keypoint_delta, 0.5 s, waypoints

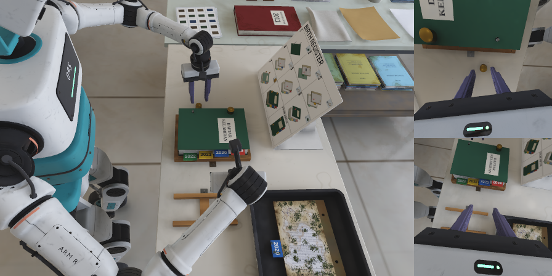R 97 732 379, -2 87 50, 100 0 4, 60. L 7 823 776, 0 100 0, -97 0 -24, 46. Base. Camera 1656, 4 81 58, 100 -5 0

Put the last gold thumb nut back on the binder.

R500500500 L499538499501499501501499501 B500500500
